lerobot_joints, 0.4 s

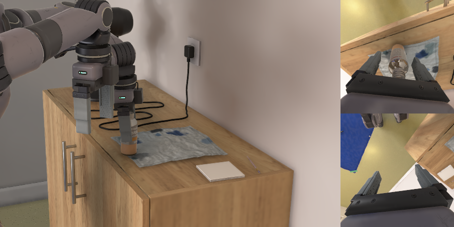R joints 98 -2 -82 80 -84 99 -97, 399 57 217, 0 0 -100, 0 100 0, 94. L joints 57 89 -71 126 77 -77 54, 326 401 68, 8 3 -100, -27 96 1, 85. Torso joints 358. Camera 888 -924 584, -30 90 -31, 95 32 2
{"right_j1.pos": 97.5, "right_j2.pos": -1.7, "right_j3.pos": -82.3, "right_j4.pos": 80.2, "right_j5.pos": -83.8, "right_j6.pos": 98.6, "right_j7.pos": -97.1, "right_grip.pos": 100, "left_j1.pos": 57.2, "left_j2.pos": 89.4, "left_j3.pos": -70.7, "left_j4.pos": 125.9, "left_j5.pos": 77.2, "left_j6.pos": -76.8, "left_j7.pos": 53.7, "left_grip.pos": 90, "t1.pos": 358.2}

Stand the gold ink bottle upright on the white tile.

{"right_j1.pos": 97.5, "right_j2.pos": -1.7, "right_j3.pos": -82.3, "right_j4.pos": 80.2, "right_j5.pos": -83.8, "right_j6.pos": 98.6, "right_j7.pos": -97.1, "right_grip.pos": 100, "left_j1.pos": 56.5, "left_j2.pos": 89.2, "left_j3.pos": -71.2, "left_j4.pos": 125.7, "left_j5.pos": 76.5, "left_j6.pos": -75.9, "left_j7.pos": 53.9, "left_grip.pos": 86, "t1.pos": 358.2}
